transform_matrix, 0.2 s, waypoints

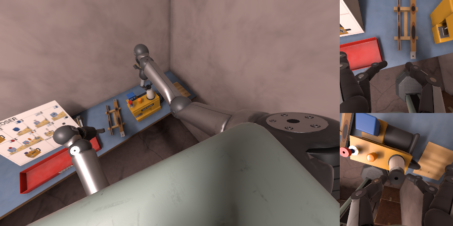R 693 -129 276, -1 1 -100, 56 -83 -1, 43, tips 0 -31 145, 23 101 130, 0 30 147, -23 102 130. L 526 266 203, 41 -4 -91, -10 -99 0, 40, tips 0 30 145, 23 -102 129, 0 -28 146, -23 -103 129. Base. Camera 118 -28 843, 47 -22 -85, -41 -91 0
right matrix: 0.826 0.563 -0.006 0.693 0.563 -0.826 0.008 -0.129 -0.001 -0.010 -1.000 0.276; gripper: 0.043; thumb: 0.000 -0.031 0.145; index: 0.023 0.101 0.130; middle: 0.000 0.030 0.147; ring: -0.023 0.102 0.130
left matrix: 0.908 -0.101 0.407 0.526 -0.092 -0.995 -0.041 0.266 0.409 0.000 -0.913 0.203; gripper: 0.040; thumb: 0.000 0.030 0.145; index: 0.023 -0.102 0.129; middle: 0.000 -0.028 0.146; ring: -0.023 -0.103 0.129
base: 0.000 0.000 0.000

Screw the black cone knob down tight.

right matrix: 0.459 0.888 -0.008 0.693 0.888 -0.459 0.013 -0.129 0.007 -0.013 -1.000 0.276; thumb: 0.000 -0.032 0.145; index: 0.023 0.102 0.129
left matrix: 0.908 -0.101 0.408 0.526 -0.092 -0.995 -0.040 0.266 0.410 -0.001 -0.912 0.203; gripper: 0.041; thumb: 0.000 0.031 0.145; index: 0.023 -0.103 0.130; middle: 0.000 -0.029 0.146; ring: -0.023 -0.102 0.130
